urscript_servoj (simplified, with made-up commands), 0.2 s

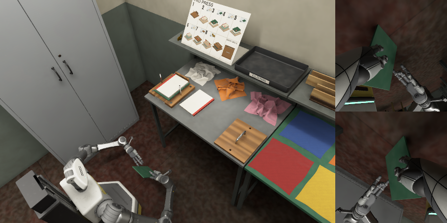R joints 27 38 -48 84 -68 51 -82, 526 -9 234, -1 98 17, -4 17 -98, 21, tips 30 104 101, 28 155 104, 6 128 133, -20 160 101. L joints 21 47 -40 80 -60 64 -96, 528 142 233, -4 -98 18, 3 18 98, 21, tips 30 -105 101, 29 -155 105, 6 -128 133, -20 -165 93. Torso joints 121. Base. Camera 152 -925 2050, 39 52 -76, 69 -71 -14
right: servoj([0.4636, 0.6660, -0.8395, 1.4728, -1.1935, 0.8888, -1.4333])
right: rq_move(203)
right: set_thumb([0.030, 0.104, 0.101])
right: set_index([0.028, 0.155, 0.104])
right: set_middle([0.006, 0.128, 0.133])
right: set_ring([-0.020, 0.160, 0.101])
left: servoj([0.3653, 0.8193, -0.6979, 1.3923, -1.0393, 1.1149, -1.6762])
left: rq_move(204)
left: set_thumb([0.030, -0.105, 0.101])
left: set_index([0.029, -0.155, 0.105])
left: set_middle([0.006, -0.128, 0.133])
left: set_ring([-0.020, -0.165, 0.093])
set_torso([0.121])
set_base([0.000, 0.000, 0.0000])

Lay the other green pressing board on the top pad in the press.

right: servoj([0.4458, 0.6453, -0.8320, 1.4587, -1.1707, 0.8800, -1.4691])
right: rq_move(202)
right: set_thumb([0.030, 0.104, 0.102])
right: set_ring([-0.019, 0.157, 0.105])
left: servoj([0.3521, 0.7976, -0.6913, 1.3784, -1.0191, 1.1139, -1.7008])
left: set_thumb([0.031, -0.104, 0.101])
left: set_index([0.029, -0.155, 0.104])
left: set_ring([-0.019, -0.156, 0.105])
set_torso([0.145])
set_base([0.000, 0.000, 0.0001])
